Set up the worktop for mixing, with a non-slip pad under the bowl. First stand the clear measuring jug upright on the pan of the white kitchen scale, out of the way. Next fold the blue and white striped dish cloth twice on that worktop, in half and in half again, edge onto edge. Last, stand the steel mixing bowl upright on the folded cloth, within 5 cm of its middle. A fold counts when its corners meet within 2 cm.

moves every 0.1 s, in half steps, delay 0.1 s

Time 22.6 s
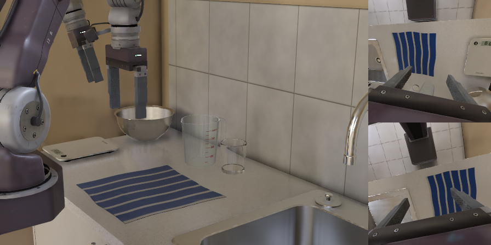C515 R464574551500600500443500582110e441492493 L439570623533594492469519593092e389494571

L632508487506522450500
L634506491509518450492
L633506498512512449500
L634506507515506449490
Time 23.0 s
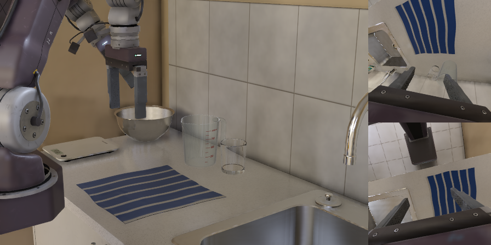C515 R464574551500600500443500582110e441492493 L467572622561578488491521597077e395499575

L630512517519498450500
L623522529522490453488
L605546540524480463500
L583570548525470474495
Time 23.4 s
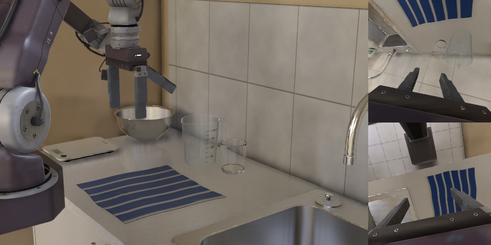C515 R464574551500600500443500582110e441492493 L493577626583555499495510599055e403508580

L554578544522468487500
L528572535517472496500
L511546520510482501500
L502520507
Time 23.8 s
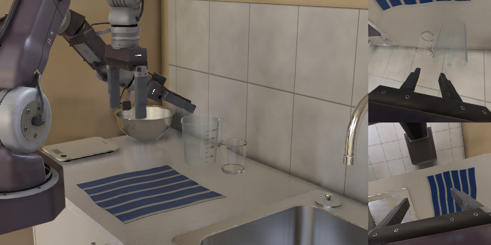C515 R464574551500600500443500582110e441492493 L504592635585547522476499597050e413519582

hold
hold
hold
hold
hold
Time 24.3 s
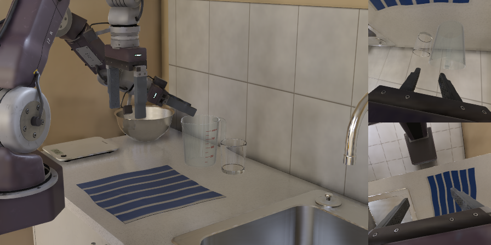C515 R464574551500600500443500582110e441492493 L504594636585547524474498597050e414521582

L498496496
L498494493
hold
hold
hold
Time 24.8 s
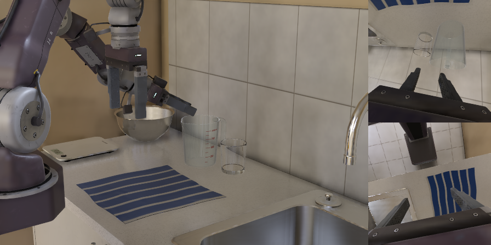C515 R464574551500600500443500582110e441492493 L504593635585547524474497597050e414520581

L511512502
L526528507
L542546510
L553556512
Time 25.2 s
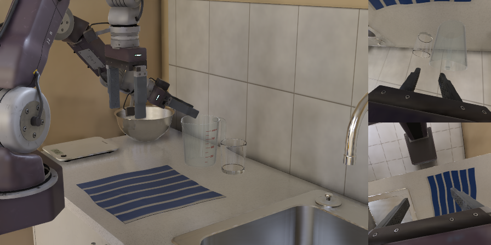C515 R464574551500600500443500582110e441492493 L507596636585547524474498597050e416525582

L553552512
L543538511
L529522506501498498500
L517510502
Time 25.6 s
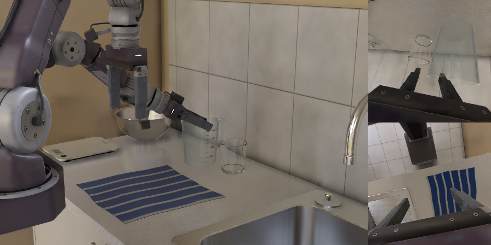C515 R464574551500600500443500582110e441492493 L517607639585548523475498597050e421542583

hold
L501498498
hold
L498498499500500500495
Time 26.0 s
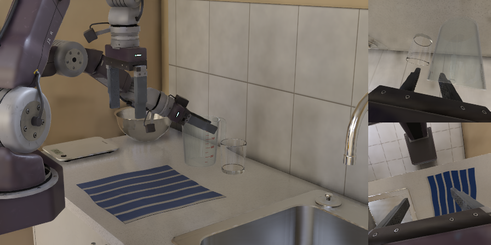C515 R464574551500600500443500582110e441492493 L520608640585547524474498596050e422546583

hold
L498496496500500500495
hold
L498498496501500498495
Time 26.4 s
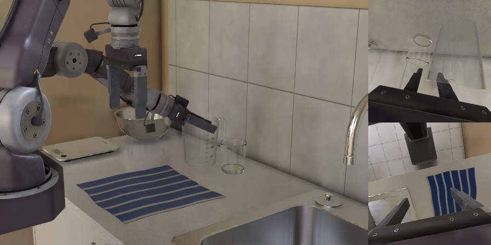C515 R464574551500600500443500582110e441492493 L520609640585547524474498597039e422547583

hold
L497498497500500500495
hold
L500496497500500500495
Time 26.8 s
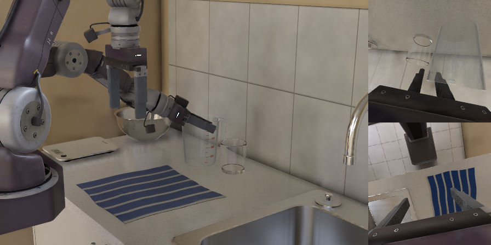C515 R464574551500600500443500582110e441492493 L520609640585547524474498597029e422547583

hold
L498498496500500500495
hold
L498496496500500500495
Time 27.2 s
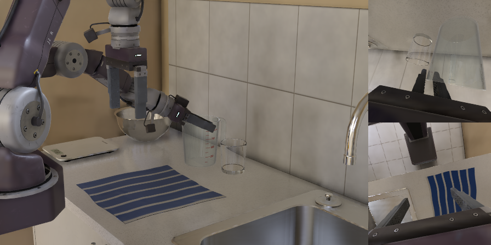C515 R464574551500600500443500582110e441492493 L520609640585547524474498597019e422547583

hold
L498498496502500501495
hold
L498498496500500500497
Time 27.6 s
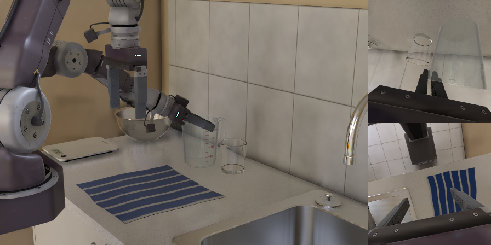C515 R464574551500600500443500582110e441492493 L520608640585547524474497597011e422546583

hold
L498496496500500500497
L498484496
L500468497500500500497
L498448496
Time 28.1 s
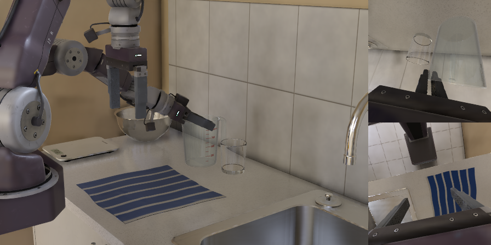C515 R464574551500600500443500582110e441492493 L520607640585547524474497597010e422545583

L498436496501500498500
L498440496501500498497
L498456496
L498476496
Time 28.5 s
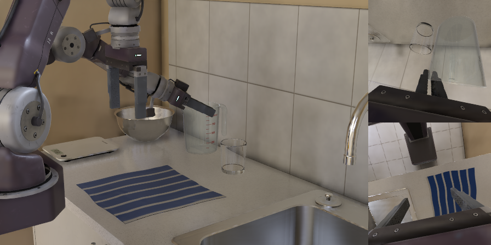C515 R464574551500600500443500582110e441492493 L520596640585547524474498596010e421537582

hold
L500496497
hold
hold
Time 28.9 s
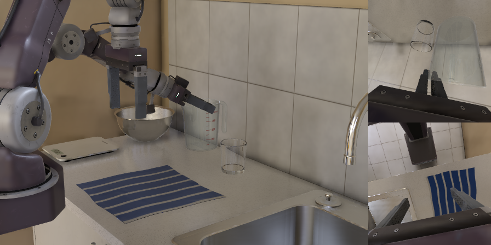C515 R464574551500600500443500582110e441492493 L520594640585547524474498596010e421535582

L476496498
L449496498500496500500
L418496501500494500500
L398498499500494500500
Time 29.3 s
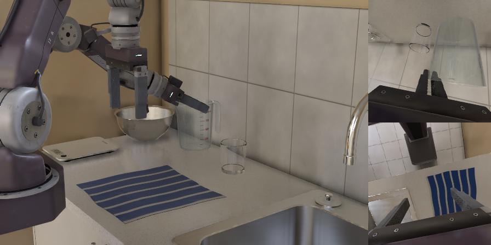C515 R464574551500600500443500582110e441492493 L513594640585547526472498596010e419531582

L387498500502494501500
L385498499502492501500
L387498500500492500500
L388498501500494500500
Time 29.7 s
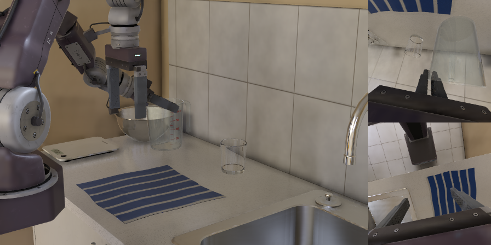C515 R464574551500600500443500582110e441492493 L489594641583547531467497594010e409517583

L390500503500494500500
L391500507500492500500
L395498515502492501500
L398498526502494501500
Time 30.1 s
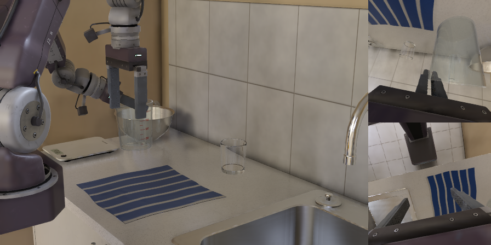C515 R464574551500600500443500582110e441492493 L466594643581546535461498592010e397510585

L403500536500494500500
L408500545500492500500
L416500557500492500500
L421500567500492500500
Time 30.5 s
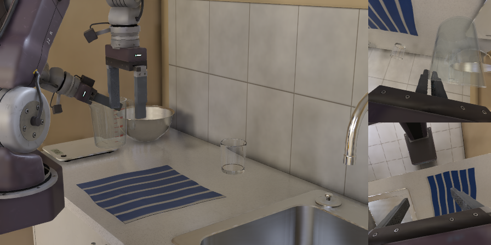C515 R464574551500600500443500582110e441492493 L446594652579547540456498590010e386510589

L425502575502492501500
L429502579502492501500
L441512568502492501500
L456524552
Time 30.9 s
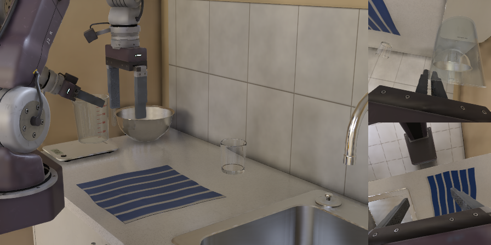C515 R464574551500600500443500582110e441492493 L431596668577547543452498588010e376516594

L475532529
L492534509
L498526499
L500514497
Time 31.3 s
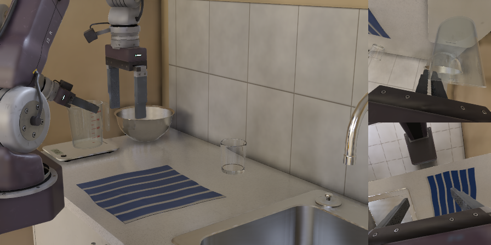C515 R464574551500600500443500582110e441492493 L426603674577547544451498587010e373524599

L498506496500498500500
hold
hold
hold
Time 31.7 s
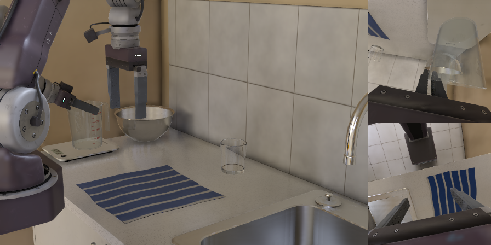C515 R464574550500600500443500582110e441492493 L426604674576547545451497587010e373526599

hold
L500504497498498499535
hold
hold
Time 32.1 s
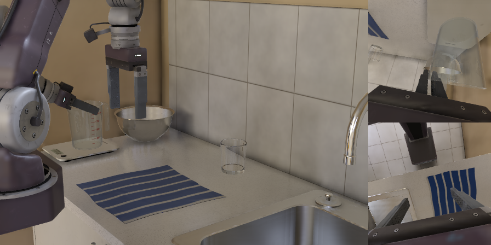C515 R464574550500600500443500582110e441492493 L426604674576547546450497586010e373525599

hold
hold
hold
hold
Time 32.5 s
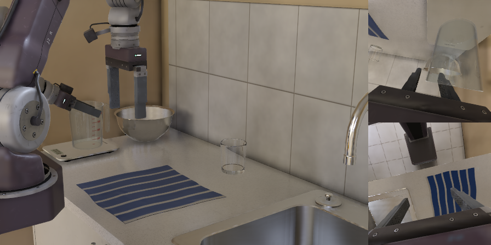C515 R464574551500600499443500582110e441492493 L426605674576547545450498586045e373526599

hold
hold
hold
R498504496500496500500 L494490495
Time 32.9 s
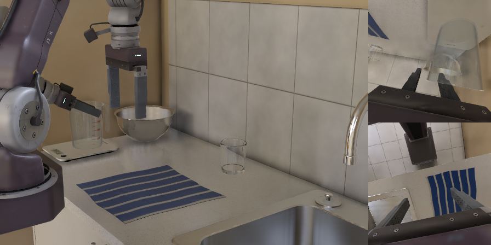C515 R464574551500600500443500582110e441492493 L426604674576547545450498586045e374526599

R498510496503492500494 L489480491
R498520496503484500500 L482462484
R497528495503476500487 L476450476499502502500
R497538495504470498500 L475448465499506504500
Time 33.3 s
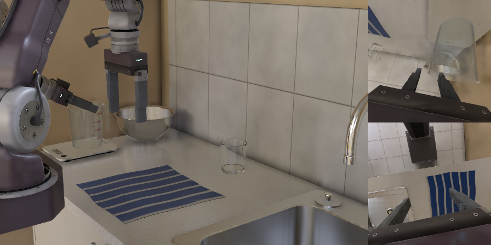C515 R464577551500600501436499577097e441492493 L424599672576547546450498586045e372522598

R497544495506464500493 L481456452496510507500
R495548496506460500500 L498480435493518515500
R495550496507460498493 L515510421490526523500
R497552497507460498500 L530538407488534529500
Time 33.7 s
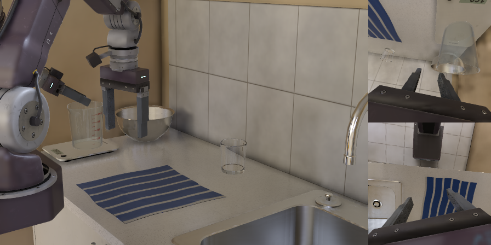C515 R463587550500600504418497557083e441493493 L421593661575554537458497591045e370511592

R497550497504460498493 L536554397487538534497
R495550496504460498500 L533560391489542538500
R494550495506460500493 L524560389492546540500
R495550493507460498500 L512558391495548540500
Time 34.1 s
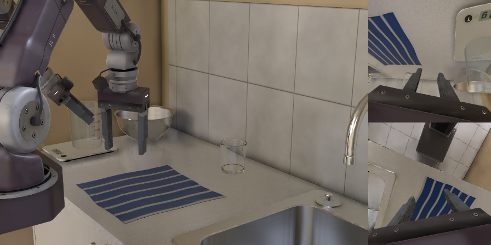C515 R462598550499600507405497530069e442495496 L428604641566574512485497599042e377508589

R497550495507458498493 L502556396499548541500
R495550496506458500500 L494552405503548539500
R495550496506460500493 L489548414506550539500
R495550496506460500500 L486544427508552536500
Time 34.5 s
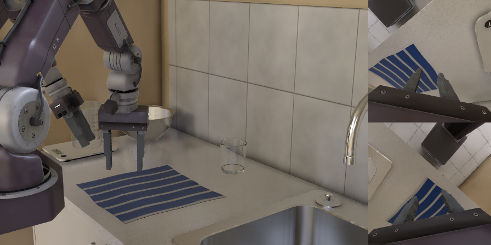C515 R461610550497599511400497500055e445498499 L428616620543590493520497598042e386506586

R495550496507460498493 L484540439511552533497
R494550495507460498500 L485536447514552530500
R494550495506460500494 L487532454516554527500
R494546495504460498500 L490530462518556526500
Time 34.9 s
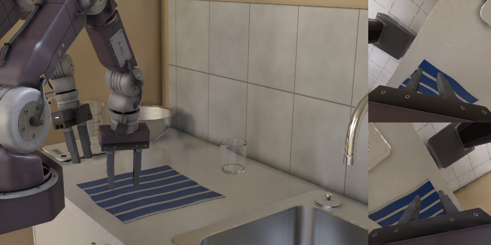C515 R460621549494599513404498470042e448503503 L425625608517598491556498583039e396506582

R495542496505464497497 L496528470519554521500
R495534496504472498500 L500522479514542515500
R497524497503478500500 L500514484511530509500
R497512497503488500500 L499504492506516505500
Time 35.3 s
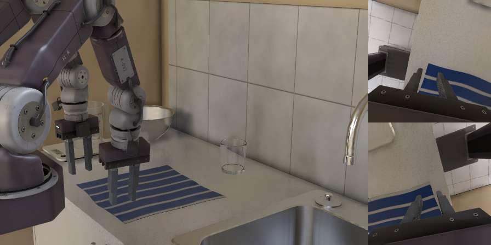C515 R460629549491599514414500449039e450508507 L425631603502600499581499558039e404507578

hold
L500498497
R500498497
hold
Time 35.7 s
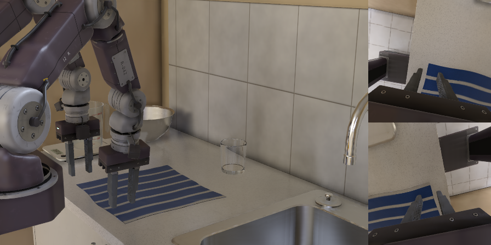C515 R459630549491598515416500446039e451510508 L425631603500600500584500554039e406507577

hold
hold
R500498494
hold
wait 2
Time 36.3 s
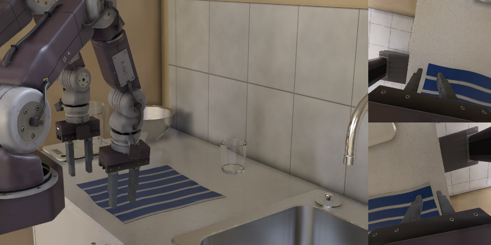C515 R459630549491598515416500446039e451509508 L425631603500600500584500554039e406507577

R498512499 L500510497
R498526499 L497526497
R498536499 L497536497
R497540500 L497538497
R498532499 L500530497500500500500
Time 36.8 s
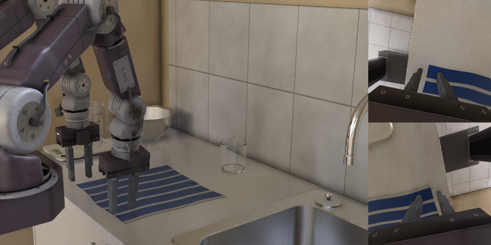C515 R459635549491599514416500446039e452513510 L424636603500600500584500555039e407511579

R500518497500500500494 L500520497500500500494
R504506501 L504508498
R507500504500500500483 L507500501500500500489
R509500502 L510500503
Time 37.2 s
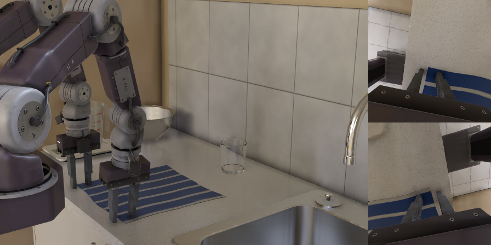C515 R459640549491599514416500446033e453517512 L425641603500600500584500555033e409514581

R510500503500500500490 L509500505500500500490
R509500505 L509500505
R507500504500500500494 L509500505500500500494
R507500504502500501494 L507500504500500500494
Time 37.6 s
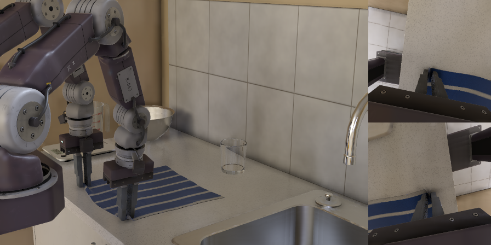C515 R461640550491599514416500446012e454518512 L427641604500600500584500554012e409515581

R507498504 L506498502500500500495
R503490500 L504490498
R495476496 L498476493
R488452492501500498495 L492452488
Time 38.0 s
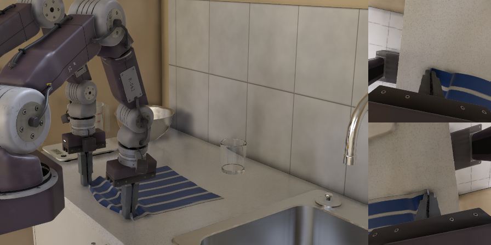C515 R463640552490598515416499446003e454518512 L428640605500600500584500555002e410516581

R481434492 L485432484
R475424486 L480424480
R473424482 L476424479
R473424482 L474424481
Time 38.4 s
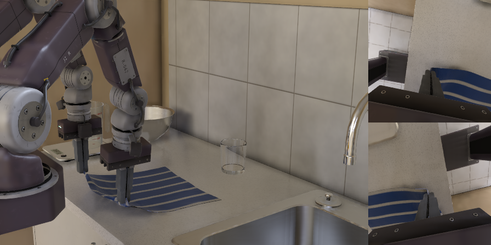C515 R459627550491598515416501446002e450508507 L425628602500600500584499555002e405505576

R473430482 L474428481
R479444485 L479444485
R485462487 L485462487
R492480493 L492480491
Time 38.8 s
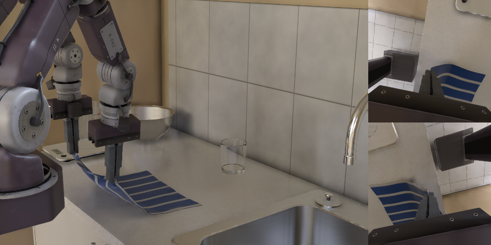C515 R454613547491598515416501446002e444497499 L420614599500600500584499555002e397495567

hold
L500498500
hold
hold
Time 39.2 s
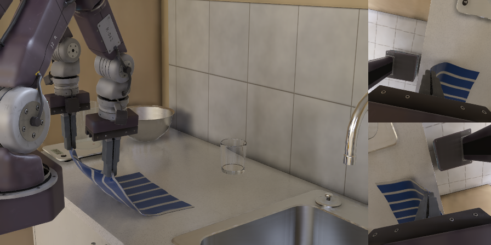C515 R453611546491598515416500446002e443496497 L419611598500600500584500555002e396493566

hold
hold
hold
R516496503500500497500 L517496504503500497500
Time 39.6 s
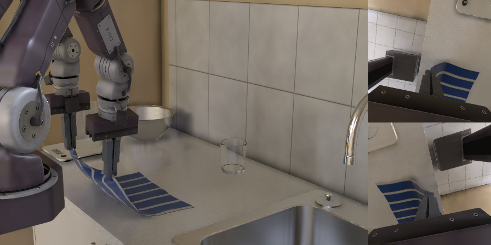C515 R453611546491598515416500446002e443496497 L419611598500600500584500555002e396493566

R535492514502500494500 L538492514505502494500
R557490525506500490500 L562490527505502491500
R575494533508502488500 L578492535508500488500
R579508537508502488500 L582508539508500488500
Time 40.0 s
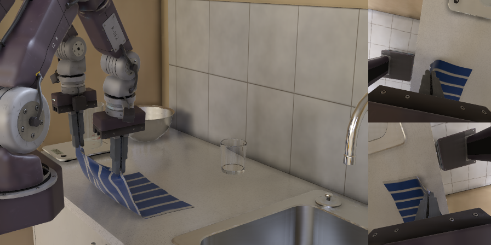C515 R460609550494598517416504446002e445497498 L427610602503600502584496554002e398494567

R575526538506500490500 L578524538506502490500
R570542539505500491500 L571542537505502491500
R562552538505502494500 L564552536505500494500
R549546529504502495500 L550546530504500495500
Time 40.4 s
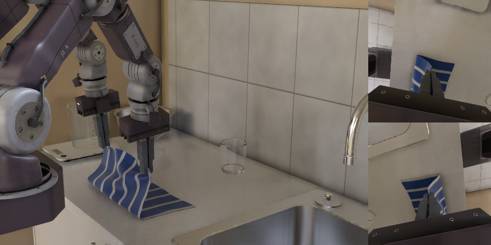C515 R476614558500598520416512446002e452505503 L443615610510599506584489553002e406503572

R534532519504500495500 L536532520504500495500
R518516507 L516514509
L503502500
hold
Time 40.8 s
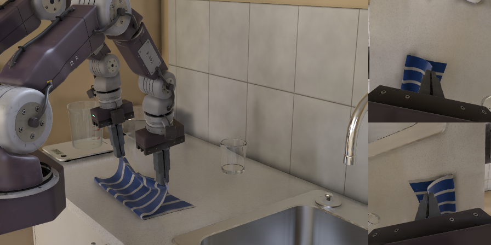C515 R484622563503597522417514447002e457513507 L451623615512599508584486553002e412511576

hold
hold
hold
hold
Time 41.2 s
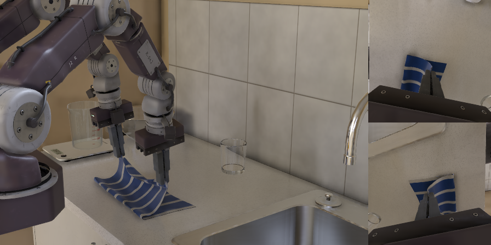C515 R484622563503597522417515447002e457513507 L451623615512599508584485553002e412511576

L498498499
hold
hold
hold
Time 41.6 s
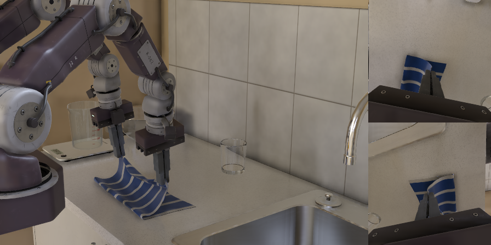C515 R484622563503597522417515447002e457513507 L451623616512599508584485553002e412511576

R509492502 L504494498
R518486507501498498500 L507492501501498498500
R528494511 L518498507503496497500
R536510513503496497500 L525510514
R538534514 L530530520501498496500
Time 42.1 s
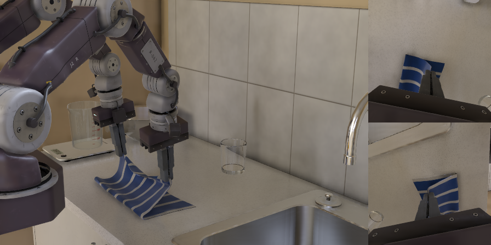C515 R487621565503597523417515446002e458514507 L453622616513599509583484554002e412511576

R534552513503500497500 L530548523
R526558512 L524556518
R518554510 L518554513
R513544506 L512542508
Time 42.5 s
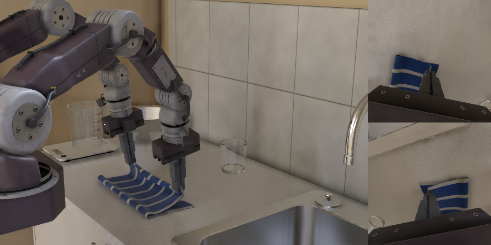C515 R494631568504597524418517445002e463525510 L459631621514599509582484555002e416522580

R510532503501500498511 L509530505503500500511
R506516500 L504516501
R501504498
L500498497
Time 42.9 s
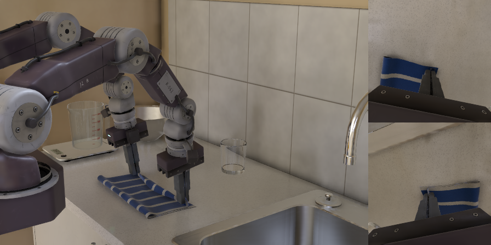C515 R497638570504597524418517445007e465532512 L461639623514599510582483555004e419529581

R500498500500500500503 L501498498500500500503
R507498504 L507496504
R518498507500500500505 L515496510500500500505
R526498509 L523496517
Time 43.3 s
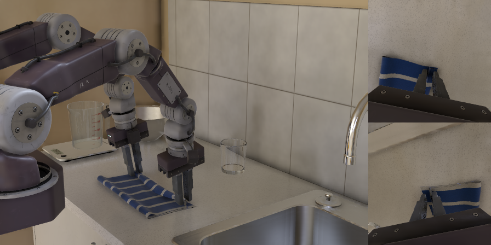C515 R497638570504597524418517445016e465533512 L462639623514599510582483555016e419530582

R532498512500500500506 L527498521501500498506
R532498512 L526498522
R528498508501500498500 L521498518
R516500503 L512500510
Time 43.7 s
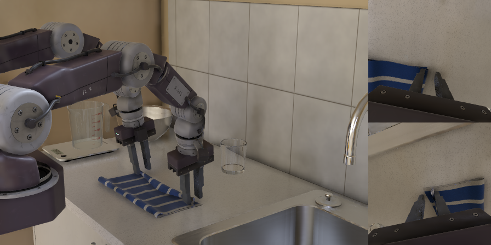C515 R504638573504597523418517445027e468540512 L467639628514598510582483555027e420536583

R504498501 L503498503
R498472499 L498474499
R497446497 L497446497
R498442496 L498440496500500500500
